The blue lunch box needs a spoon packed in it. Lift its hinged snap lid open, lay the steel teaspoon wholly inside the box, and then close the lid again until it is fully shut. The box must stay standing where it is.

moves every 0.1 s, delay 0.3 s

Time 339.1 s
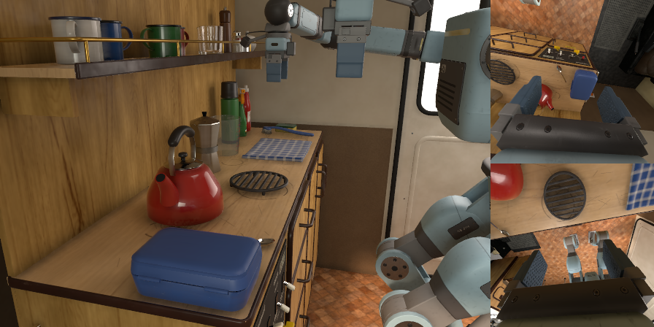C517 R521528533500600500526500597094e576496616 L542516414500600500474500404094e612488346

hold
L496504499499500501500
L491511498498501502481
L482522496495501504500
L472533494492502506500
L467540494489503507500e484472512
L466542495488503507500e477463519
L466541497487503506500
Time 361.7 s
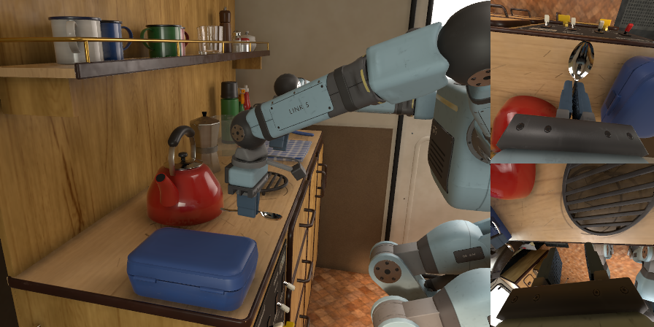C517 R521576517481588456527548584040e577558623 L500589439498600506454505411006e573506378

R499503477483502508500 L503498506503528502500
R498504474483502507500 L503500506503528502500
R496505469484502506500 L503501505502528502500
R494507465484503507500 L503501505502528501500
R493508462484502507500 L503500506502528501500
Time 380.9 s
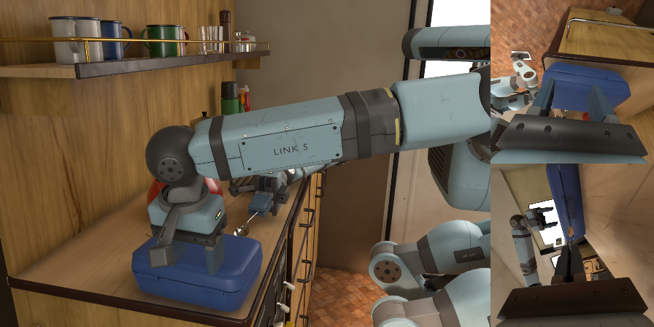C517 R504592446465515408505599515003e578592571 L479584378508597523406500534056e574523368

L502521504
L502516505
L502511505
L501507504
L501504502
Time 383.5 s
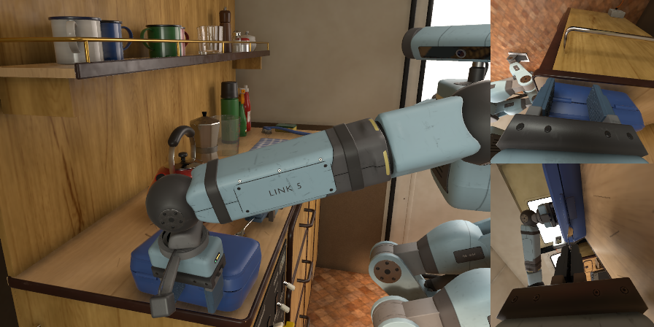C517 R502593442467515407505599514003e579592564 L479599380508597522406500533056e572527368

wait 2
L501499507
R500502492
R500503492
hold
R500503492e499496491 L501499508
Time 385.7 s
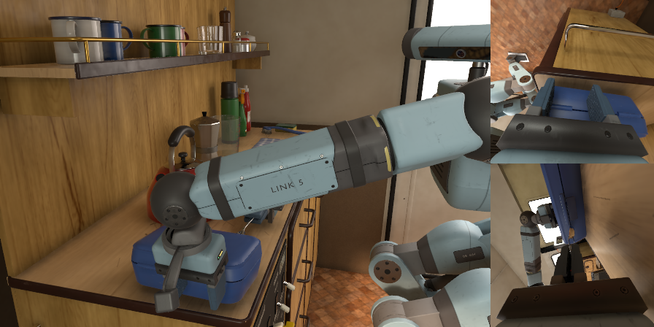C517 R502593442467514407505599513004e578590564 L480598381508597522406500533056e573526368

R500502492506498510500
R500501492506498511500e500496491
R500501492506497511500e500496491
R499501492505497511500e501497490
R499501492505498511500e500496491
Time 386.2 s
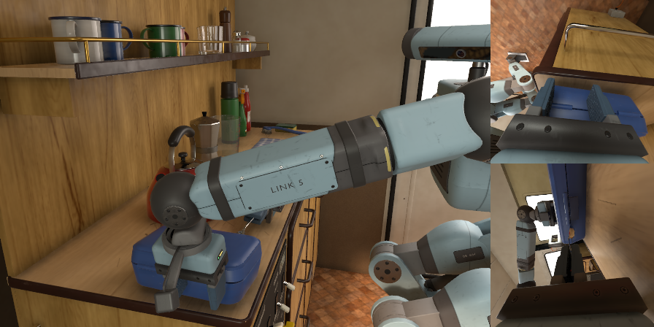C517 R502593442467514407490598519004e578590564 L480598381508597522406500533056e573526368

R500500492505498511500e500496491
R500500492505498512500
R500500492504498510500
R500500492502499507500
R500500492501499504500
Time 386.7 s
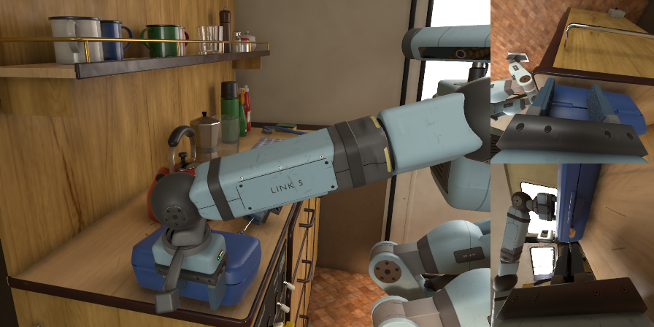C517 R502593441467515407469591526003e577589564 L480599381508597522406500533056e573526368

hold
hold
R500500492499500499500
R500500492499500497500
R500500492498501495500
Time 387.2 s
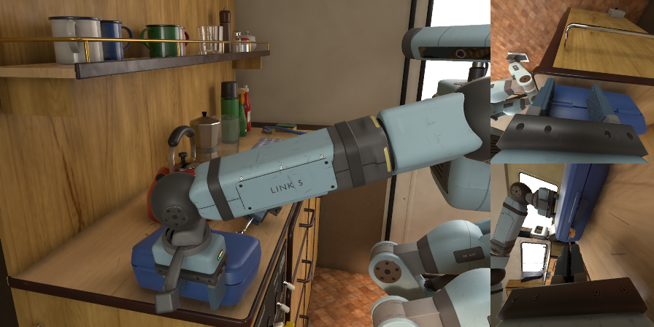C517 R502593441467515407460587528003e578589564 L480599381508597522406500533056e573526368

R500500492497501493500
R500500492497501491500
R500500492497501491500
R501501492496501491500
R501501492496502491500
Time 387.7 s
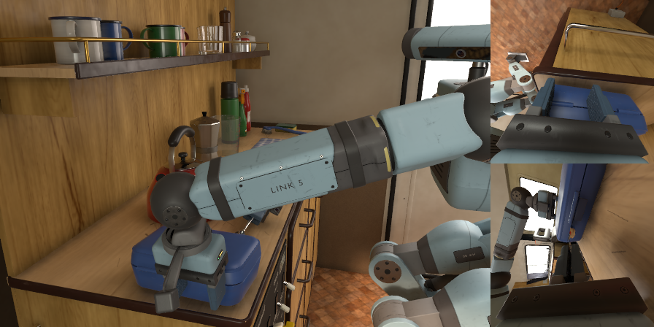C517 R502593441467515407469591526003e577588564 L480599381508597522406500533056e573526368

R500501492496501491500
R500500492497501491500
R501501492497501490500
R500501492497501490500
R500501492496501491500
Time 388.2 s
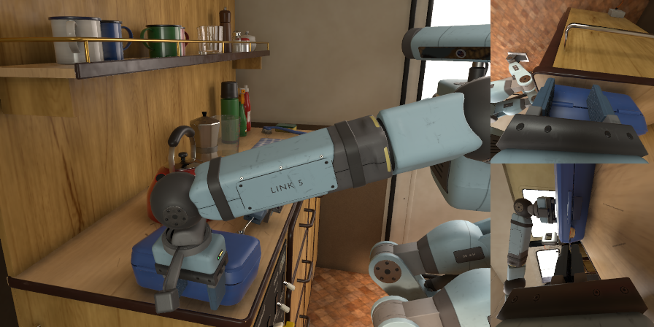C517 R502593441467515407486597521003e577587565 L480599381508597522406500533056e573526368

R500500492497501492500
R501499492497501494500
R501499493498500496500
hold
hold
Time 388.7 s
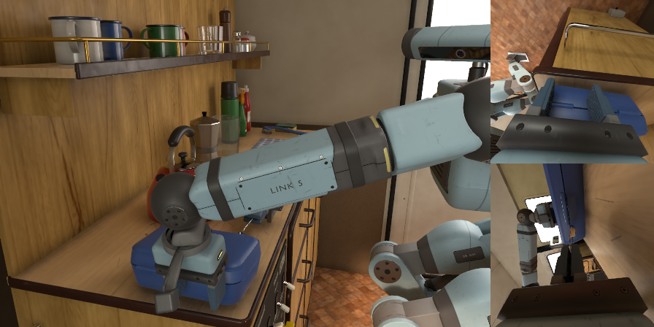C517 R502593441467516407503599516003e576586565 L480599381508597522406500533056e573526368

hold
hold
L501499506
R502499494 L501499505
R502499495
R502499497 L500500504
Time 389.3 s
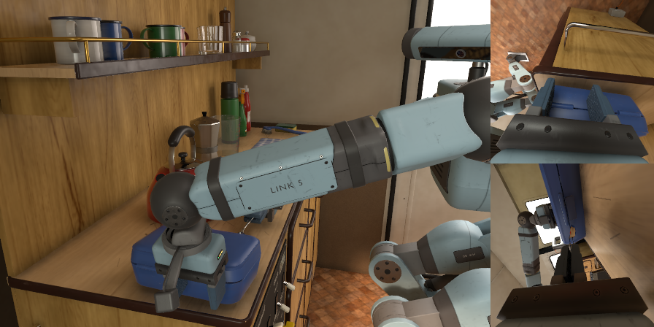C517 R501593441467516407505599516003e576586565 L480599382508597522406500533056e573526368

R502499498 L500500503
L500499502
R501499499 L500499501
hold
R501499500 L500500501500500500500
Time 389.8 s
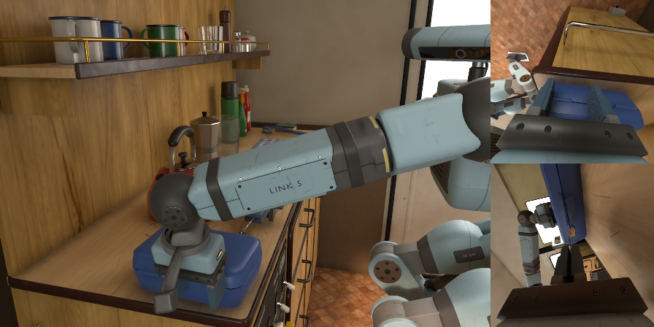C517 R502593441467516407505599515003e576586566 L480599382508597523406500533056e572526368

R501498500
hold
hold
hold
hold
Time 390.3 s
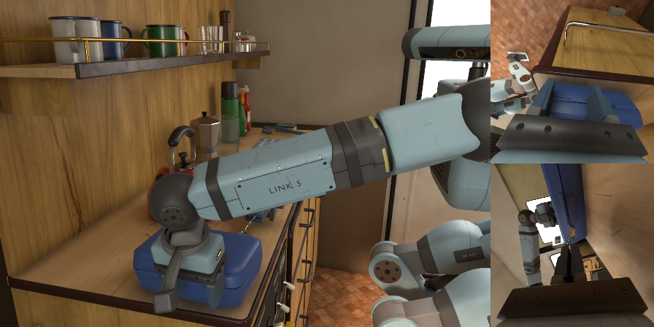C517 R502593442468516407505599515003e576586566 L480599382508597523406500534056e572526368

R500499499
R500498499
R500497499
hold
R500498498 L501499501
hold
R501499497 L501500502
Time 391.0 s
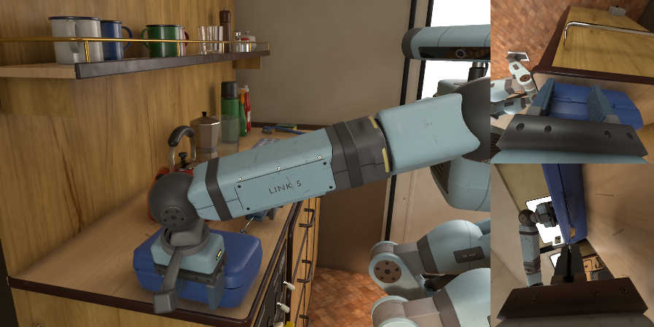C517 R502592442468516407505599515003e576585566 L480599382508597523406500533056e572526368

hold
R500499497
hold
hold
hold
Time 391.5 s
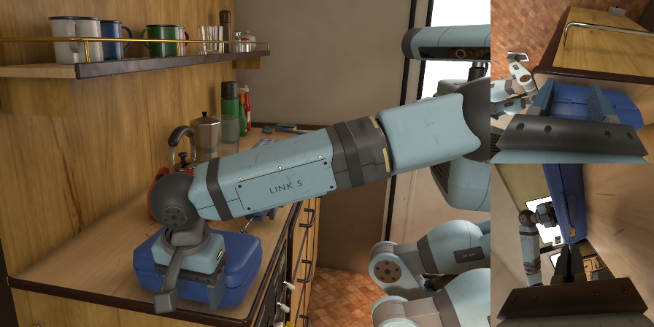C517 R502592441467516407505599515003e576585566 L480599382508597523406500533056e572526368

L501499503500500500500
L501499503499500501500
L500499503497500501500
R501500496 L500498502495500502500
L500498502494500503500
L501498502495500502500
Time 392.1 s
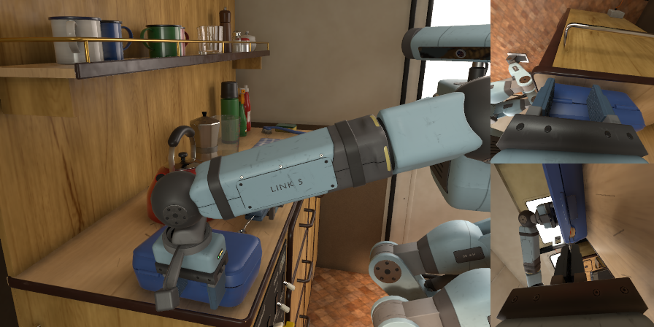C517 R502592442467516407505599515003e576585566 L480599382507598520406500533056e573525368

R500500496 L501498503496500501500
hold
hold
R500500495 L501500504
R500500494 L501500505500500500500
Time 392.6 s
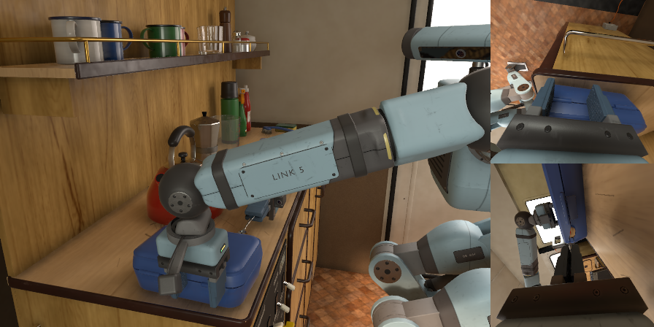C517 R502592441468516407505599515003e576585566 L480598382503599510406500533056e574523368

hold
R500499493
hold
hold
R501499494
R501499495
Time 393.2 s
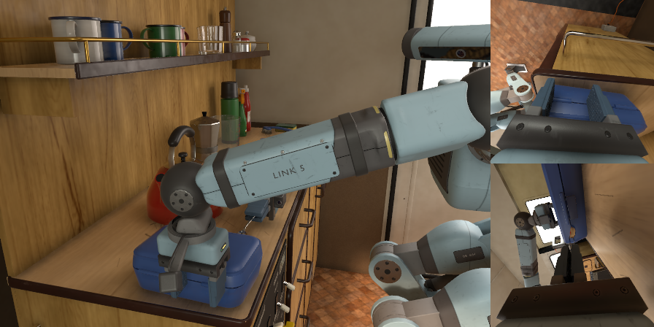C517 R502592441468517407506599516003e576585566 L480598381502600509406499533056e574523368

R501499497 L501499504
R501499498 L501499503
R501499499 L500500501
R502499500
R504499500 L500499500
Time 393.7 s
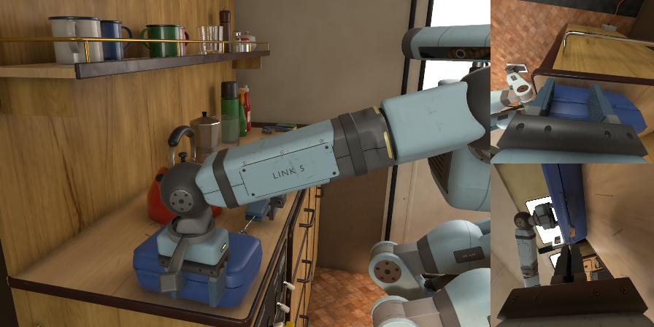C517 R502592442467516407505599516003e576585566 L480598382503600510406499533056e574523368

R506498499
R507498498
R508498497
R506498498
R504498498
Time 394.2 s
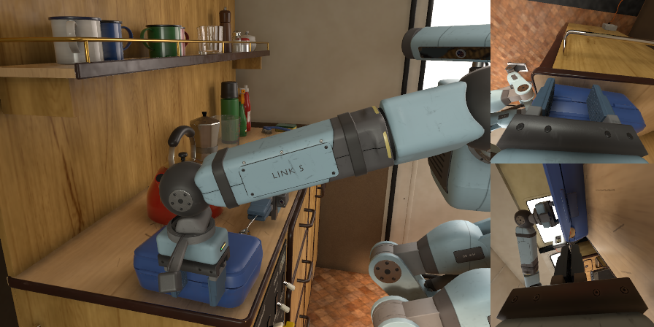C517 R505592441467515407505599515003e575584568 L480598382503599510406500533056e574523368

hold
R500500498
R500500498 L500500501
R500500497
hold
